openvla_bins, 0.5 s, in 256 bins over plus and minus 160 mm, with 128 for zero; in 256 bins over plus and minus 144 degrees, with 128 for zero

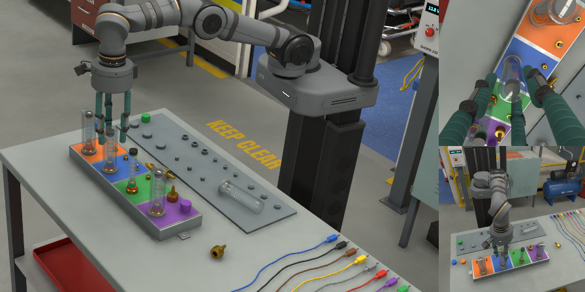R -274 -27 1704, -9 87 49, -33 -49 81, 46. Base. Camera 990, 9 -86 -50

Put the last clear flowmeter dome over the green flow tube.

135 92 107 129 127 127 151 128 128 128
